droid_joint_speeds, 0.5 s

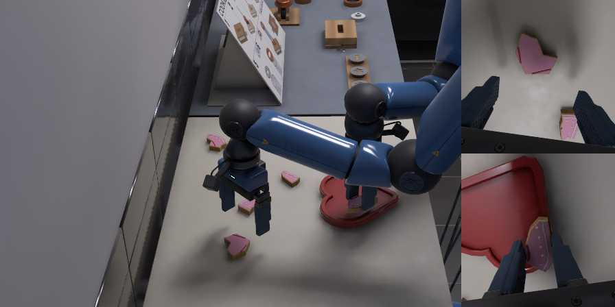R joints -49 2 111 0 -112 7, 316 50 53, 0 0 -100, -66 75 -1, 34. L joints -12 20 87 0 -107 -124, 544 117 60, 0 0 -100, 70 -72 0, 94. Torso joints 707. Base. Camera 421 1297 1014, 10 -82 -56, -100 -8 -6

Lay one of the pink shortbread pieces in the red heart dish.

[0.04, 0.00, -0.02, 0.00, 0.02, -0.04, 0.66, 0.00, 0.00, 0.00, 0.00, 0.00, 0.00, 0.00, 0.000, 0.000, 0.000, 0.000]
